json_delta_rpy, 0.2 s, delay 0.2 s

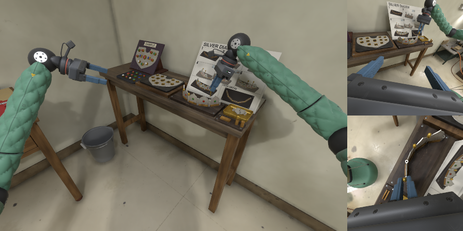R 858 -135 118, -3 38 -92, 100 8 0, 11. L 789 347 194, 34 -85 -39, -93 -35 -4, 110. Camera 151 7 449, 82 5 -58, 6 -100 0

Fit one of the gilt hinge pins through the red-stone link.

{"right": {"position": {"x": 0.0, "y": -0.3, "z": 0.0}, "grip": 0.07}, "left": {"position": {"x": 0.2, "y": 0.1, "z": -0.2}}}
